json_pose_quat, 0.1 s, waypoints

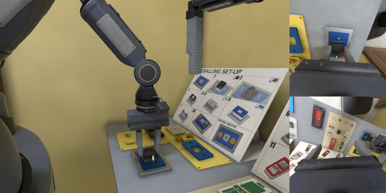R 336 -335 1078, 0 0 -100, 0 100 0, 110. L 424 -77 839, 1 0 -100, -91 41 -1, 40. Base. Camera 125 -402 1078, 65 74 -18, 75 -67 -2
{"right": {"position": [0.336, -0.335, 1.078], "rotation": [0.001, 0.000, -1.000, -0.001], "gripper": 0.110}, "left": {"position": [0.424, -0.077, 0.839], "rotation": [0.003, -0.542, 0.840, -0.002], "gripper": 0.040}, "base": [0.000, 0.000, 0.000]}

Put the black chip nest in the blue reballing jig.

{"right": {"position": [0.335, -0.335, 1.078], "rotation": [0.000, 0.000, -1.000, 0.000]}, "left": {"position": [0.424, -0.077, 0.840], "gripper": 0.035}}
